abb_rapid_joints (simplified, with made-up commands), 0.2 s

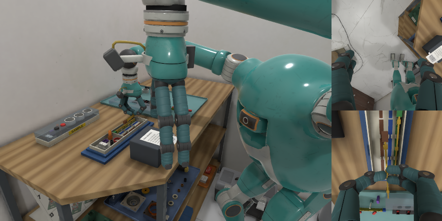R joints 118 76 -83 99 103 -88 87, 528 -253 67, -5 -2 -100, 79 -61 -3, 0, tips 0 -9 130, 12 7 131, -12 7 131. L joints 156 75 -102 83 -60 103 -51, 522 263 288, 0 0 -100, 0 -100 0, 126, tips 0 75 145, 12 -74 147, -12 -74 147. Torso joints 354. Base. Camera 593 555 462, -22 -88 -42, -97 23 3
T_ROB_R: MoveAbsJ [118.2,75.5,-83.1,98.7,102.7,-88.3,86.7], v10, fine, tool0;
T_ROB_R: g_MoveTo 0.0;
T_ROB_R: Set_thumb [0.0,-9.0,130.0];
T_ROB_R: Set_index [11.5,7.4,130.6];
T_ROB_R: Set_middle [-11.5,7.2,130.9];
T_ROB_L: MoveAbsJ [155.7,74.8,-101.6,83.2,-59.5,103.3,-50.7], v10, fine, tool0;
T_ROB_L: g_MoveTo 126.1;
T_ROB_L: Set_thumb [0.0,75.1,145.4];
T_ROB_L: Set_index [11.5,-74.1,146.5];
T_ROB_L: Set_middle [-11.5,-74.1,146.5];
Set_torso [354.2];
Set_base [0.0,0.0,0.0];

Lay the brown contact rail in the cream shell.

T_ROB_R: MoveAbsJ [119.3,70.3,-84.3,95.0,102.8,-87.5,91.1], v200, fine, tool0;
T_ROB_R: Set_thumb [0.0,2.0,122.0];
T_ROB_R: Set_index [11.5,-0.6,125.6];
T_ROB_R: Set_middle [-11.5,-3.8,123.9];
T_ROB_L: MoveAbsJ [155.9,74.8,-101.5,83.1,-59.5,103.5,-50.6], v10, fine, tool0;
Set_base [-0.1,0.1,0.0];
